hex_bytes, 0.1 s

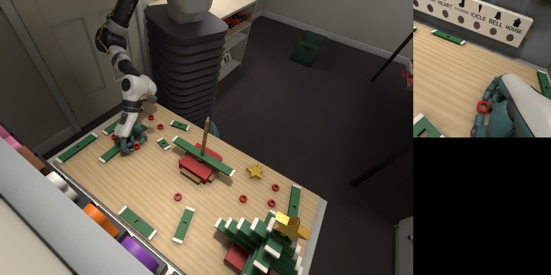R -189 626 447, 31 93 -21, -55 0 -84, 15, tips 17 25 106, 17 68 108, 6 44 74, -10 40 66, -22 39 59. Base. Camera 637, 8 77 64, 99 -11 0

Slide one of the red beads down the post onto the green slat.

800800800800800800DFB8008008008007F1800800800800800800800800800800800800800
